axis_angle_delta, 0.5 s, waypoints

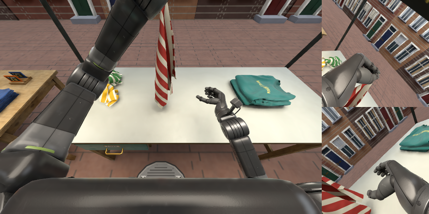R 446 -220 1040, 71 65 -26, 68 -74 0, 60, tips 15 9 124, 21 85 126, 4 84 125, -13 85 122, -27 87 109. L 564 -5 1400, 81 -56 -17, -57 -82 -1, 0, tips 12 -40 125, 21 -49 125, 5 -51 127, -13 -48 122, -27 -49 110. Base. Head 0 54. Camera 67 -3 1446, 58 0 -81, 0 -100 0

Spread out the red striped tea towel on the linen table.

right position: 0.0 0.1 0.0; rotation: -1.00 -0.06 -0.02 0.1; gripper: 6.1; thumb: 0.0 0.0 0.0; index: 0.1 0.0 0.0; middle: 0.0 0.0 0.0; ring: 0.0 -0.1 0.0; little: 0.0 0.0 0.0
left position: 0.0 0.1 0.0; rotation: -0.91 0.25 0.32 0.1; thumb: 0.6 -3.3 -1.7; index: -0.2 1.8 -0.9; middle: 0.0 1.2 -0.7; ring: 0.0 0.0 0.0; little: 0.0 0.0 0.0
base: 0.0 -9.3 0.2
head: -0.1 0.0
